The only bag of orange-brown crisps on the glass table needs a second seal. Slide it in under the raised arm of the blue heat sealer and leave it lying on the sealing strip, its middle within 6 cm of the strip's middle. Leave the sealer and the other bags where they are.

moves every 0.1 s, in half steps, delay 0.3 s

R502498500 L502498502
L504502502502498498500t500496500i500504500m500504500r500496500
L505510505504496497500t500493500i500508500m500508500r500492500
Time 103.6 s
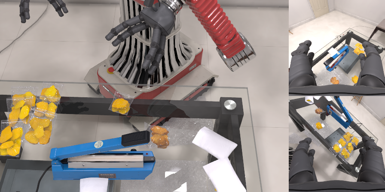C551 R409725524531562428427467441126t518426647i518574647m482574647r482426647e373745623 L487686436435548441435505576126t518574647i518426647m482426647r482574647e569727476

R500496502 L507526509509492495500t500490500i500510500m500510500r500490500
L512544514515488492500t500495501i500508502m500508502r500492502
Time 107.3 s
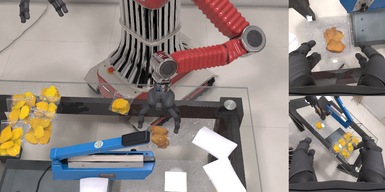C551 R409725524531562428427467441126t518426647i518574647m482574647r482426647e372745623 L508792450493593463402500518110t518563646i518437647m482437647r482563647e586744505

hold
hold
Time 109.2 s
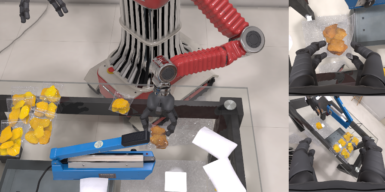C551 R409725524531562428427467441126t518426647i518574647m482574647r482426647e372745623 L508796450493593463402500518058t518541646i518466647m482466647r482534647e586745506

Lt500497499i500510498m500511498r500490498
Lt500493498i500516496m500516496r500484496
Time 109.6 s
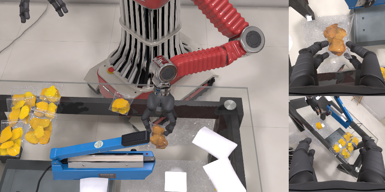C551 R409725524531562428427467441126t518426647i518574647m482574647r482426647e372745623 L508796450493593463402500518044t518531647i518471647m482471647r482528647e586745506

Lt500493499i500509498m500509498r500492498
Lt500495500i500505500m500505500r500496500
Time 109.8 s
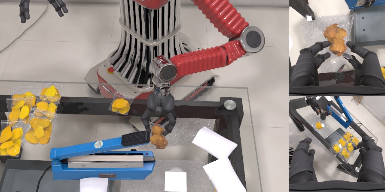C551 R409725524531562428427467441126t518426647i518574647m482574647r482426647e372745623 L508796450493593463402500518037t518531646i518478645m482477646r482522645e586745506

L500490500t500497500i500502501m500502500r500499501
L500476500498500500500t500498500i500501501m500501500r500500501
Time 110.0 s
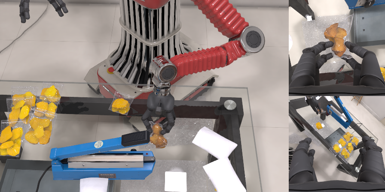C551 R409725524531562428427467441126t518426647i518574647m482574647r482426647e372745623 L508796450493593463402500518026t518526645i518484644m482484644r482515644e586745506

L500458500498500498500i500501500m500501500
L500442502498500498500t500498500i500501500r500500501e498488484
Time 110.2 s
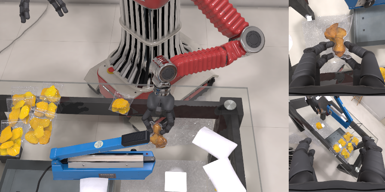C551 R409725524531562428427467441126t518426647i518574647m482574647r482426647e372745623 L508796450493593463402500518023t518525646i518486644m482485645r482514644e586745506

L490432499497500496500t500499500i500501500m500501500e490488471
L478434495497500496500m500501500
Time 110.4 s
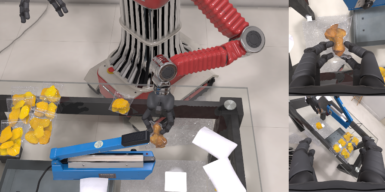C551 R409725524531562428427467441126t518426647i518574647m482574647r482426647e372745623 L507794450493593463402500518025t518525646i518484646m482484645r482515645e586745506

L465448490495500493500i500501500r500499500e472472436
L453466488493500491500e464456419
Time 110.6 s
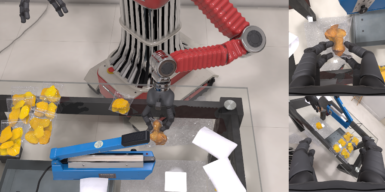C551 R409725524531562428427467441126t518426647i518574647m482574647r482426647e372745623 L507789450494592462402501518025t518525646i518484646m482483646r482516646e586743504

L447476487491500489500i500501500e452460418
L445484485491500491500m500501500
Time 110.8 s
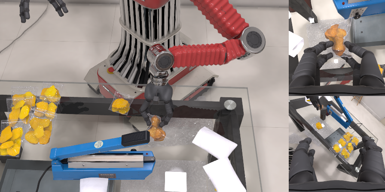C551 R409725524531562428427467441126t518426647i518574647m482574647r482426647e372745623 L505782450496592461402503518026t519526647i518484646m482483646r482517646e584742500

L443492485493500491500i500501500
L439498485493500493500r500499500
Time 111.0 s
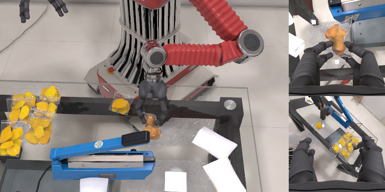C551 R409725524531562428427467441126t518426647i518574647m482574647r482426647e373745623 L501779449499591458402507518026t519526647i518483646m482482646r482517646e580738492

L447498487493500493500e437524474
L463498491495500495500e457504477
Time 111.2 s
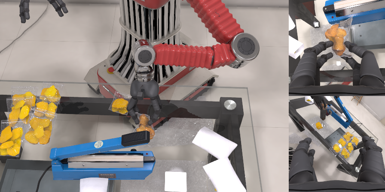C551 R409725524531562428427467441126t518426647i518574647m482574647r482426647e372745623 L495777447503589455402511517027t519526647i518483647m482482647r482517646e574736485

L482496496e482494486
L494498499
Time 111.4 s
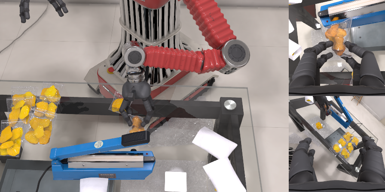C551 R409725524531562428427467441126t518426647i518574647m482574647r482426647e372745623 L489777445505588453403515517027t519526647i518483647m482482647r482517647e566740481

hold
hold
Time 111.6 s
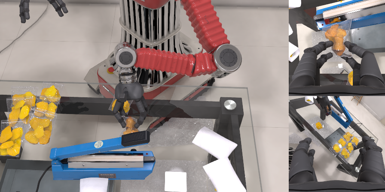C551 R409725524531562428427467441126t518426647i518574647m482574647r482426647e372745623 L484777444508587451403518516027t519526647i518483647m482482647r482517647e560741479

hold
hold
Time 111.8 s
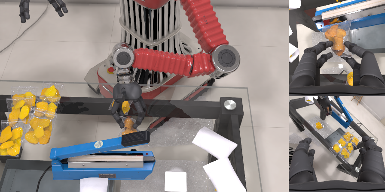C551 R409725524531562428427467441126t518426647i518574647m482574647r482426647e372745623 L484777444508587451403518516027t519526647i518483647m482482647r482517647e560740478

L502494500
L504494500
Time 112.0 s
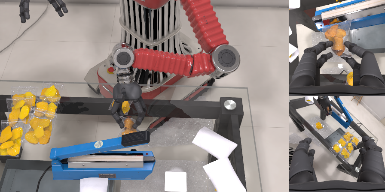C551 R409725524531562428427467441126t518426647i518574647m482574647r482426647e372745623 L484777444507587451403517516027t519526647i518483647m482482647r482517647e560740478

hold
hold
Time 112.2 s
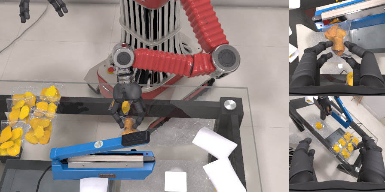C551 R409725524531562428427467441126t518426647i518574647m482574647r482426647e372745623 L484777444507587451403517516027t519526647i518483647m482482647r482517647e560740478

hold
hold
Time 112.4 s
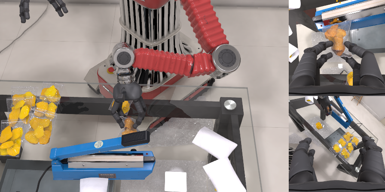C551 R409725524531562428427467441126t518426647i518574647m482574647r482426647e372745623 L484777444507587451403517517027t519526647i518483647m482482647r482517647e560740478

hold
hold
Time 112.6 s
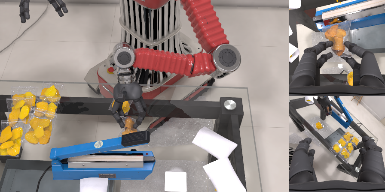C551 R409725524531562428427467441126t518426647i518574647m482574647r482426647e372745623 L484777444507587451403517517027t519526647i518483647m482482647r482517647e560740478

hold
hold
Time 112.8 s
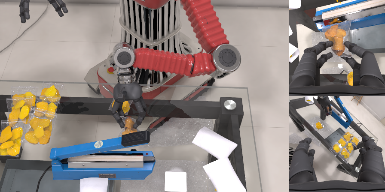C551 R409725524531562428427467441126t518426647i518574647m482574647r482426647e372745623 L484777444507587451403517517027t519526647i518483647m482482647r482517647e560740478

hold
hold
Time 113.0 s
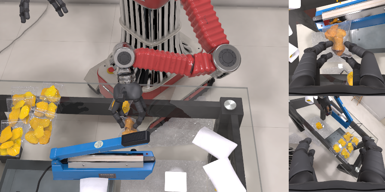C551 R409725524531562428427467441126t518426647i518574647m482574647r482426647e372745623 L484777444507587451403517517027t519526647i518483647m482482647r482517647e560740478

hold
hold
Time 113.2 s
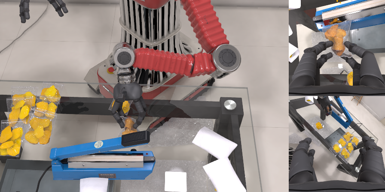C551 R409725524531562428427467441126t518426647i518574647m482574647r482426647e372745623 L484777444507587451403517517027t519526647i518483647m482482647r482517647e560740478

hold
hold
